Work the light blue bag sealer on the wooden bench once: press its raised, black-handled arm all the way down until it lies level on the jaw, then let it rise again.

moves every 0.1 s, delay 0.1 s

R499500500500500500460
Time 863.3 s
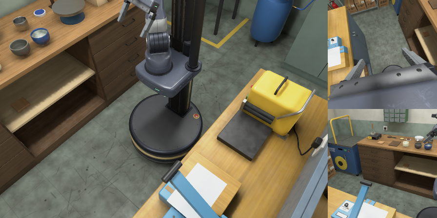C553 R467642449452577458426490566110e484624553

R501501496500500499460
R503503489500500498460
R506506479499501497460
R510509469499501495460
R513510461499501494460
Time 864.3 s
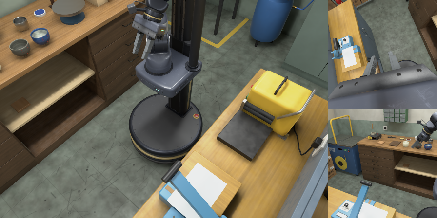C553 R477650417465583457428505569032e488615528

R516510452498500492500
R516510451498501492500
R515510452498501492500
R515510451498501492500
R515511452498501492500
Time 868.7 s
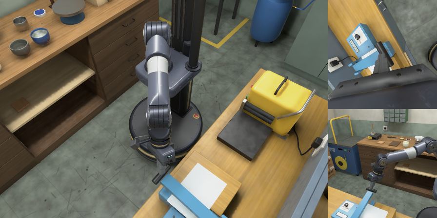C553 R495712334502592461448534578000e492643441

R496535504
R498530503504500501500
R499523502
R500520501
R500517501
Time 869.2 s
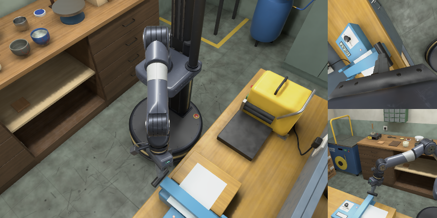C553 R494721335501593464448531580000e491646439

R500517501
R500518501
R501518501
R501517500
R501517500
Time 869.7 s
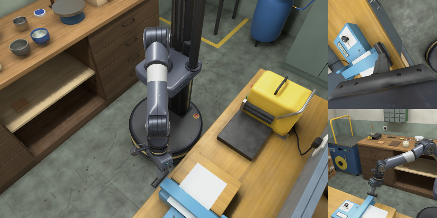C553 R494724335501594465448531580000e491647438

hold
hold
R501509500
R501501500
R502490500500500500500
R503484499498500500500
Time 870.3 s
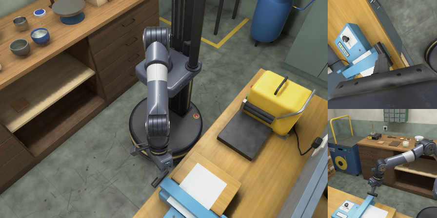C553 R494720335501593465448531580000e492646439

R504480498498500500500
R505478497498499500500
R506478496498499500500
R507478496498499500500
R508478495497499501500
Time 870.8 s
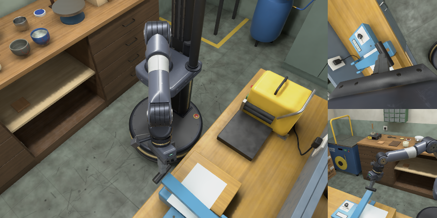C553 R497705333502591459448536577000e492643442

R509477494497498501500
R510478493498498500500
R510480493498498500500
R509484494
R507488495499499500500
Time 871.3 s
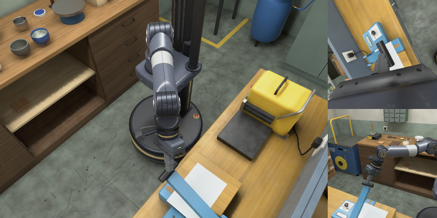C553 R503689328504588452445542572000e495644441

R505490497
R503491499500499501500
R501487502
R500482506500500500540
R499476514500500500540
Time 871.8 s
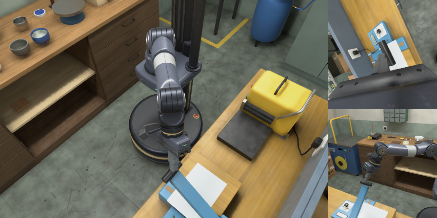C553 R506681326504587451444543571000e496647439

R498473522500500500540
R497472530500500500540
R496475535500500500540
R496479537500500500540
R497484535500500500540
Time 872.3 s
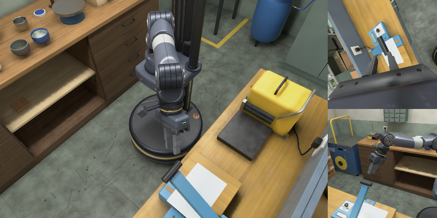C553 R505669338504587450444543571034e495635450

R498489528500500500540
R498493520500500500540
R498496510500500500540
R499498504501500500540
hold
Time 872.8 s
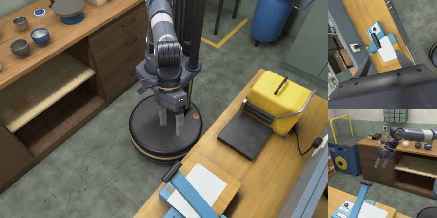C553 R504663351504587450444543571084e494625463

R500500501500500500500
R499499501
hold
hold
hold
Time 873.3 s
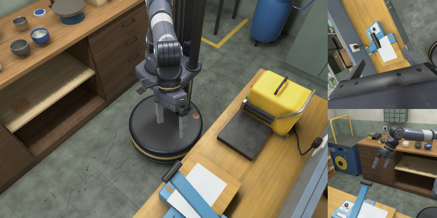C553 R504664350504587451444543571110e494625463

hold
hold
hold
hold
hold
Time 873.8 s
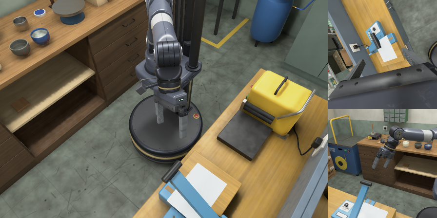C553 R504664350504587451444543571110e494625463

hold
hold
hold
hold
hold
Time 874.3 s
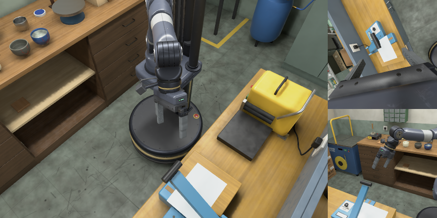C553 R504664350504587451444543571110e494625463

done
